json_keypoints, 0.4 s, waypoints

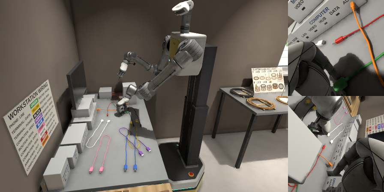R 526 -366 258, 46 -13 -88, 14 99 -7, 14, tips 15 30 134, 16 72 135, 7 47 80, -11 43 71. L 521 -99 17, -5 13 -99, -92 -38 -1, 12, tips 15 -30 134, 17 -71 135, 7 -47 80, -11 -43 71. Base. Camera 507 1182 776, -13 -90 -42, -99 14 1
{"right": {"points": [470.3, -350.5, 362.8, 523.6, -382.3, 258.8, 528.4, -349.1, 256.5], "thumb": [15.1, 29.8, 134.2], "index": [16.4, 72.2, 135.4], "middle": [7.0, 46.9, 79.8], "ring": [-10.6, 43.2, 71.2]}, "left": {"points": [527.1, -114.9, 135.5, 506.3, -105.1, 16.6, 536.2, -92.8, 16.8], "thumb": [15.3, -30.3, 133.8], "index": [16.6, -70.5, 135.3], "middle": [7.0, -47.0, 79.9], "ring": [-10.7, -43.4, 71.2]}, "base": [0.0, 0.0, 0.000]}

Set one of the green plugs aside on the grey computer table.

{"right": {"points": [470.2, -350.3, 362.8, 523.6, -382.0, 258.8, 528.3, -349.3, 256.5], "thumb": [15.0, 29.9, 134.2], "index": [16.3, 72.1, 135.4], "middle": [6.9, 46.7, 79.6], "ring": [-10.7, 43.4, 70.9]}, "left": {"points": [527.1, -114.8, 135.5, 510.1, -103.5, 16.7, 532.3, -94.3, 16.8], "thumb": [15.6, -35.4, 133.8], "index": [16.5, -64.1, 135.4], "middle": [6.2, -47.0, 80.0], "ring": [-10.6, -43.4, 71.2]}, "base": [-0.1, 0.1, 0.000]}
